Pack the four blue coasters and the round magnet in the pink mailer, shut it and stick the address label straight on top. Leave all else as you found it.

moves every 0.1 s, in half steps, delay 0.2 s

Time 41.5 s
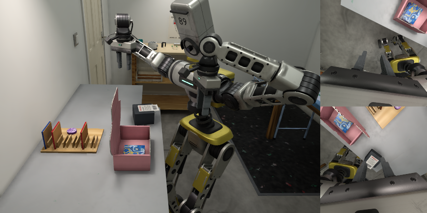C527 R464590532501600500412501547040e458569595 L542591427500600500480500598040e607561409

B500500553
R500500497 B500500562
L503500500 B500500566
B500500565
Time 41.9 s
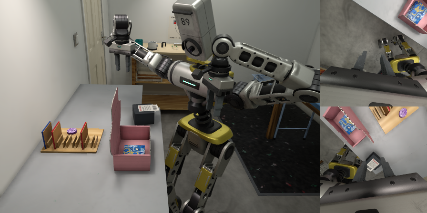C527 R464590521501600500407501538040e451569583 L552591426500600500469500595040e620561415

B500500560
B500500550
B500500535
R500500503 L497500500 B500500519
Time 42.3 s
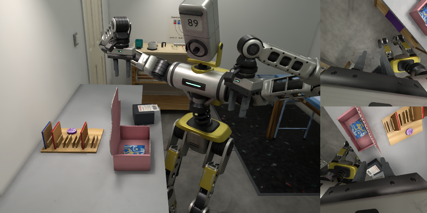C527 R466590501501600500402501519040e441569560 L572591426500600500451500587040e640561428

hold
L497500500
hold
R500500500
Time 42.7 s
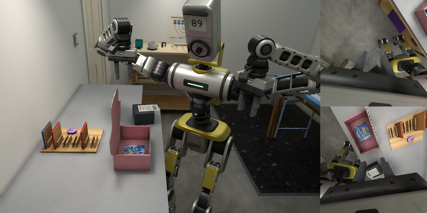C527 R468590495501600500401501512040e439569552 L579591427500600500445500583040e646561434

hold
hold
R487502500500514500500
R472504497500530500496e501502512
R455506495500548500500e502502516
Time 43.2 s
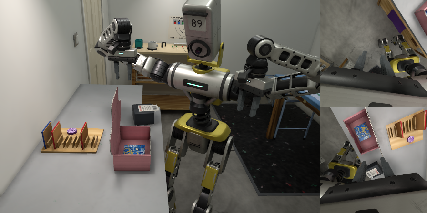C527 R468590495501600500401501512040e439569552 L578591427500600500445500584040e646561434

R444506496500562500500e502504519
R436508497500568500500e501506517
R434508496500570500496e501506512
R434508493501570502500e501504507
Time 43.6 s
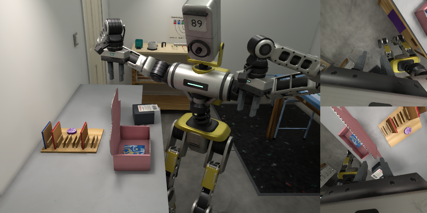C527 R459591494501600500411501545036e439570555 L578591427500600500445500584040e646561434

R434508493501570502500e500504503
R435508495501570502500e498504501
R435508495498570501495e498504501
R434512493498570501500
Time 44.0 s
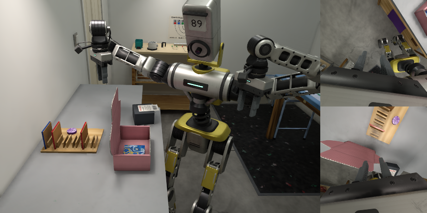C527 R444593493501600500446500584032e439571557 L578591427500600500445500584040e646561434

R432518495501570502500
R429528494501570502500
R427536494498570501500
R424544494500570500500
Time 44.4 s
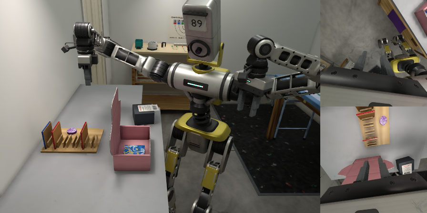C527 R430596492501600500498500600027e438572556 L578591427500600500445500584040e646561434

R423550492500570500500e497506490
R423556492500570503500e496504485
R421558493500570503500
R421560493500570500500
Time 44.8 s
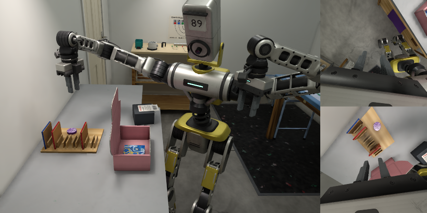C527 R413605490501600500550499587027e437574554 L578591427500600500445500584040e646561434

R421560493500570500500
R421560493500570503500
R423560492500568503500
R433566492498558501500
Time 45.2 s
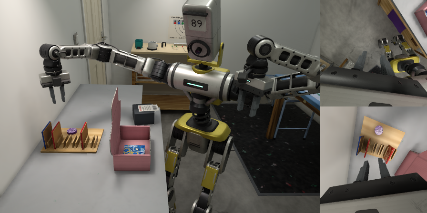C527 R395618489501600500588499548027e436576547 L578591427500600500445500584040e646561434

R448572492498546501500
R471566495498526501500
R490552497
R500530497
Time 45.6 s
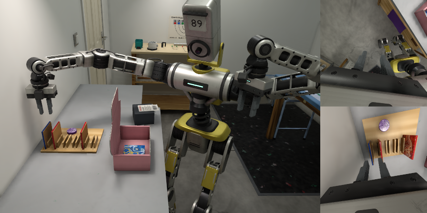C527 R381633488501600500600499505027e435581536 L578591427500600500445500584040e646561434

hold
hold
hold
R500516500
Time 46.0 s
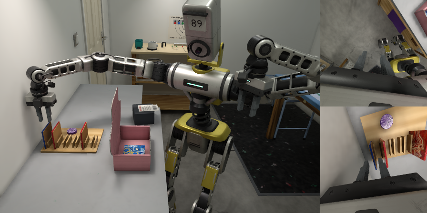C527 R380640488500600500600500502027e434584535 L578591427500600500445500584040e646561434

R500532500
R500544500
R500548500
R500544500
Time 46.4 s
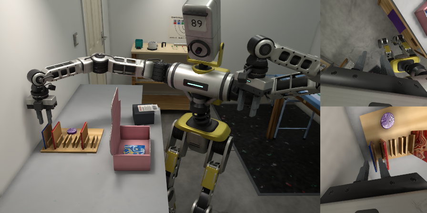C527 R379645488500600500600500502027e434585535 L578591427500600500445500584040e646561434

R500536500e500506497
R500520500
hold
hold
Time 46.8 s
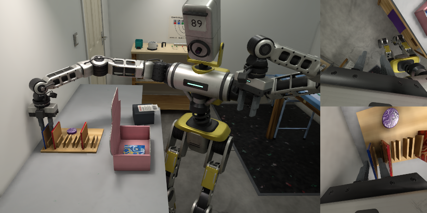C527 R380654488500600500600500502027e433589535 L578591427500600500445500584040e646561434

R500500500500500500473
hold
hold
hold
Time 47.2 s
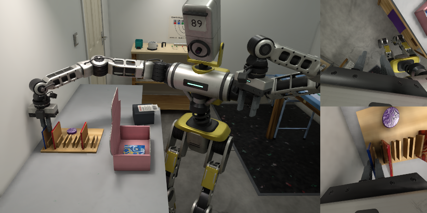C527 R379654488500600500600500502008e434588534 L578591427500600500445500584040e646561434

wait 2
R500478500
R500452500
R502424499
R500404500
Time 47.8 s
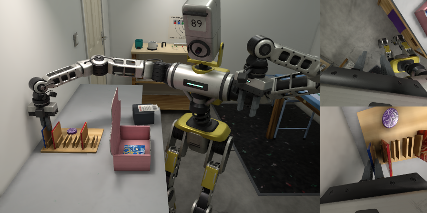C527 R379651488500600500600500502008e434588535 L578591427500600500445500584040e646561434

R500396500
R504396499
R524406501
R544418501
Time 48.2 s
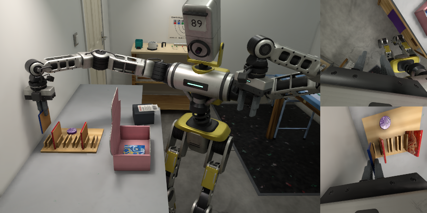C527 R380630488500600499600500502008e435581534 L578591427500600500445500584040e646561434

R545440503
R537460502
R520482500
hold
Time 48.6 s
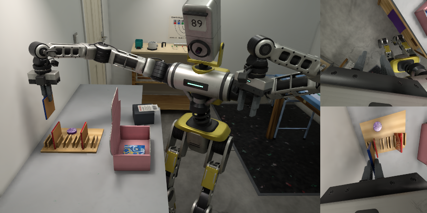C527 R388614488500600500600500502008e436574539 L578591427500600500445500584040e646561434

R502500499
hold
B499500500
B490500500
B476500500
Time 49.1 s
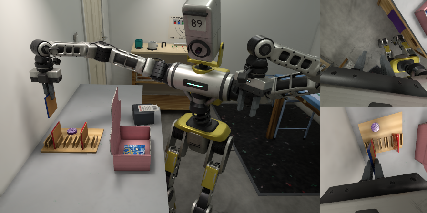C527 R390613488500600500600500502008e436573541 L578591427500600500445500584040e646561434

R502496506 B461500500
B454500500
B455500500
B464500501
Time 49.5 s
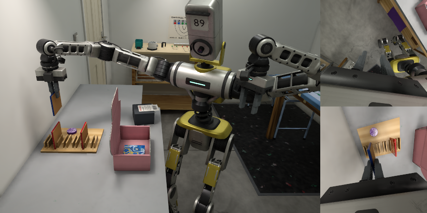C527 R394613496500600500600500502008e441573549 L583591435500600500445500584040e651561442

B480500501
hold
hold
hold
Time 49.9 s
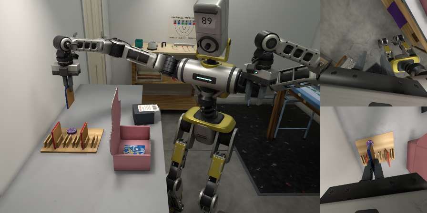C527 R403612510500600499600500502008e450573562 L592591449500600500445500583040e659561456

hold
hold
hold
hold
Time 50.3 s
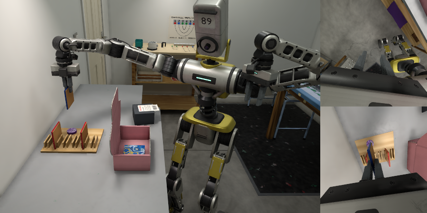C527 R403613509500600500600500502008e449573561 L591591448500600500445500583040e659561455

R522492503500492500500
R548482506500484500500
R574470510500474500500
R598462512502464499500
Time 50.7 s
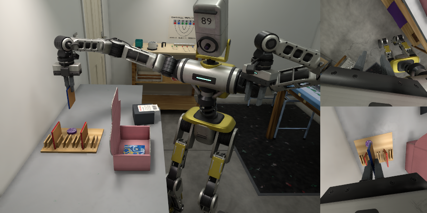C527 R406612509500600500600500506008e449573563 L591591448500600500445500583040e659561455

R612458514500460497500
R618456514500456497500
R621458515500454497500
R624464512502452499500e508490519
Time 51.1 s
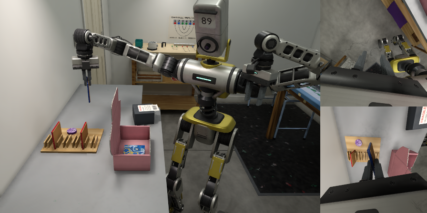C527 R427603512500600500594500533008e450573575 L592591448500600500445500583040e659561455

R626474508502446499500e507488512
R626486505500440497500e505488503
R622500496499436498500e503486495
R613512482497434500500e502480480
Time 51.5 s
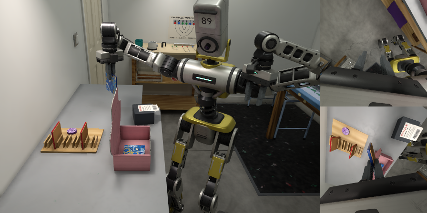C527 R455597514499600500575501567008e452572580 L592591448500600500445500583040e659561455

R587536452494442499500e499480463
R556558423490450500500
R533572403487456503500
R521576394484462502500
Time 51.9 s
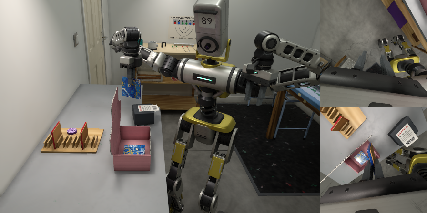C527 R476602507499600496538504592008e452569576 L592591448500600500445500583040e659560455

R516580394481464502500
R512582399477466503500e496516442
R507584418467474503500
R502584440454482503500
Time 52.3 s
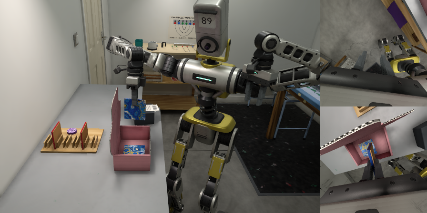C527 R481619485499599484510516598008e451569561 L592591448500600500445500583040e659560455

R497576467447490501500
R495564487447496501500
R495548497456500499500
R497534500468500498500
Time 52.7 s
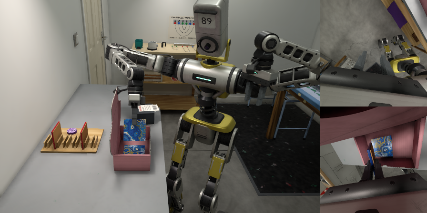C527 R481636474501588452498548588008e448579562 L591591448500600500445500583040e659561455

R497518500483500498500
R500508500
R500502500
R500500500
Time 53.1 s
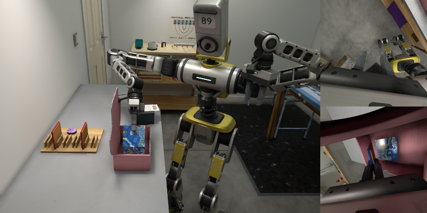C527 R480643474502577436499564577008e447588573 L591591448500600500445500583040e659561455

R500500500
R499510498
R500524497
R500532497
R500532497
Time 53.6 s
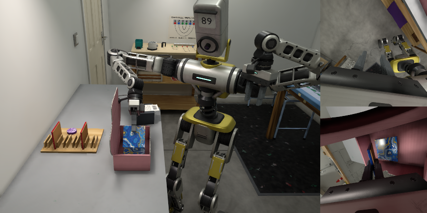C527 R480644474502577436498564577008e447588572 L592591448500600500445500583040e659561455

R502530499
R502526499500500500518
R502516499e499500493
Re501496494
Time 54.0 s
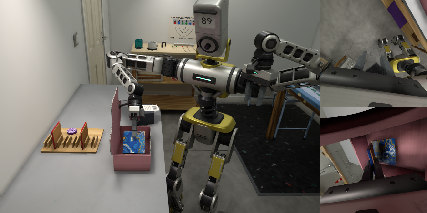C527 R480651473502577436499564577008e446591570 L591591448500600500445500583040e659561455

hold
R500500500500500500530
hold
R500502500
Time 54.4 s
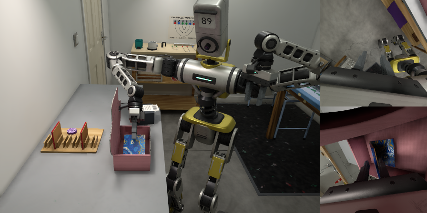C527 R481653473502577436499564577026e446591569 L592591448500600500445500583040e659561455

hold
R500500500500500500530
R498502501
R498504501498500501525
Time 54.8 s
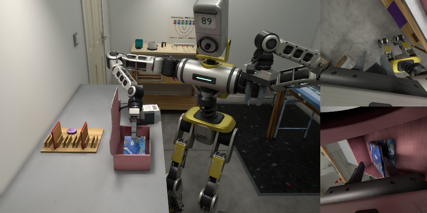C527 R481653473502577436499564577056e446591569 L592591448500600500445500583040e659561455

R500506503
R501506504
hold
hold
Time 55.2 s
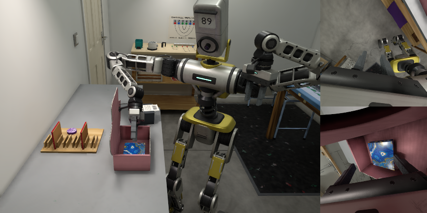C527 R480654473501576435498565576110e446592569 L591591448500600500445500583040e659561455

hold
R501502507513500500500
R500504513523500500493
R498496514526500500500
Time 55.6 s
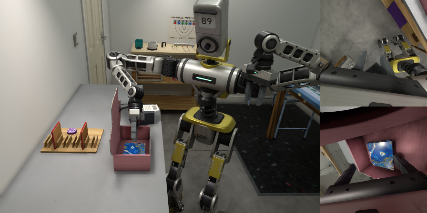C527 R480654474501577436498564577110e446592570 L591591448500600500445500583040e659561455

R500484516527500502472
R501456514528500501500
R501430514531498501495
R507414522541492504500e513434462
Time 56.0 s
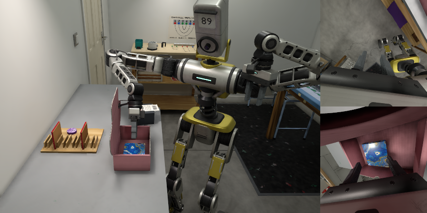C527 R480652477501588453498547588075e446587565 L591591448500600500445500583040e659561455

R513408533552488505496
R510406555552488508500
R502410580541488511500
R487426600524492514500
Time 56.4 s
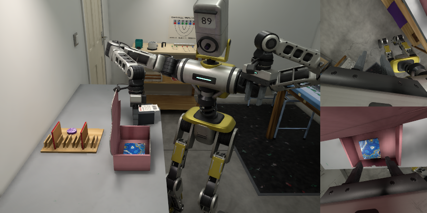C527 R482633484500599484491516598066e449574557 L592591448500600500445500583040e659561455

R475442611508494517500
R465452614501496517500
R454456607498496517500
R426468578500494513500e508546591
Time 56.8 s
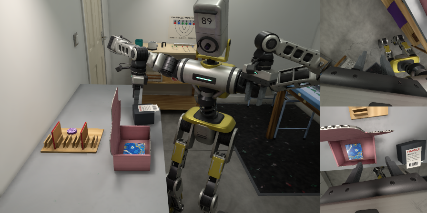C527 R479618506489599498484500599066e451570567 L592591448500600500445500583040e659561455

R395482547501494507500
R378496519501494504500
R372508502500494503500
R373526493501496502500
